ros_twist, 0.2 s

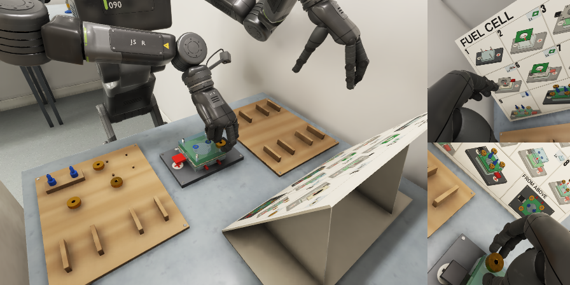R 516 36 60, -1 0 -100, 99 13 -1, 27, tips 16 25 124, 24 67 125, 6 68 126, -10 41 59, -22 41 53. L 618 225 234, 0 -1 -100, -94 -33 0, 96, tips 15 12 123, 21 -106 124, 4 -106 125, -13 -107 122, -28 -105 102. Base. Camera 889 -249 446, -63 45 -64, 56 83 3

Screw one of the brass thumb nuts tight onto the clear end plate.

right_twist: {linear: {x: -0.002, y: -0.003, z: -0.001}, angular: {x: 0.00, y: -0.01, z: 1.68}}
right_gripper: {position: 0.028}
right_thumb: {thumb_x: -0.005, thumb_y: 0.001, thumb_z: 0.000}
right_index: {index_x: 0.000, index_y: 0.000, index_z: 0.000}
right_middle: {middle_x: 0.000, middle_y: 0.000, middle_z: 0.000}
right_ring: {ring_x: 0.000, ring_y: -0.005, ring_z: 0.020}
right_little: {little_x: 0.004, little_y: -0.011, little_z: 0.014}
left_twist: {linear: {x: -0.001, y: -0.002, z: 0.001}, angular: {x: 0.00, y: 0.00, z: 0.00}}
left_gripper: {position: 0.096}
left_thumb: {thumb_x: 0.000, thumb_y: 0.000, thumb_z: 0.000}
left_index: {index_x: 0.000, index_y: 0.000, index_z: 0.000}
left_middle: {middle_x: 0.000, middle_y: 0.000, middle_z: 0.000}
left_ring: {ring_x: 0.000, ring_y: 0.000, ring_z: 0.000}
left_little: {little_x: 0.000, little_y: 0.000, little_z: 0.000}
cmd_vel: {linear: {x: 0.000, y: 0.000}, angular: {z: 0.00}}
